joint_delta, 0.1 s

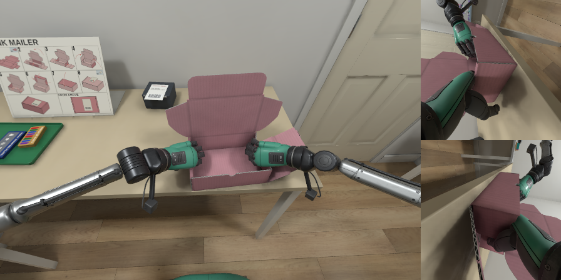R joints 36 66 -57 109 102 -15 -113, 512 -168 811, 81 13 -57, -15 99 0, 0, tips 10 41 124, 20 57 126, 3 54 125, -12 53 121, -28 52 109. L joints 43 50 -64 117 31 -38 -26, 487 61 807, 64 5 -77, -12 99 -3, 36, tips 15 -21 125, 21 -72 125, 4 -72 125, -13 -73 122, -27 -75 109. Torso joints 239. Base. Head -2 41. Camera 138 -2 1289, 67 -2 -74, -3 -100 0

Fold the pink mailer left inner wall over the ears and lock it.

R483489518488535493449500t505515495i500490497m501495498r500500500l500499500 L488495497491473506502499t500499500i500500500m500500500r500500500l500500500 E499500
